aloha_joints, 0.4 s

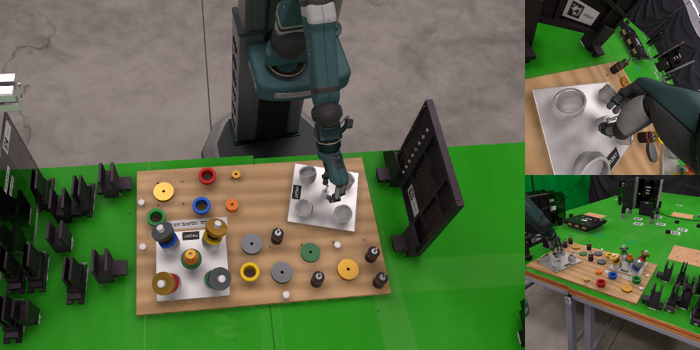R joints 0 5 130 6 -12, 520 10 69, 4 -13 -99, 98 17 1, 31, tips 15 24 124, 21 69 125, 4 70 125. Torso joints 486. Base. Camera 1157 -405 1448, -46 15 -88, 22 97 6
[-0.005, 0.094, 2.277, 0.099, -0.212, 0.32, 0.015, 0.024, 0.124, 0.021, 0.069, 0.125, 0.004, 0.070, 0.125, 0.486, 0.000, 0.000, 0.000]

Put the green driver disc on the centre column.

[-0.002, 0.060, 2.253, 0.157, -0.214, 0.57, 0.015, 0.009, 0.124, 0.021, 0.085, 0.125, 0.004, 0.085, 0.125, 0.486, 0.000, 0.000, 0.000]
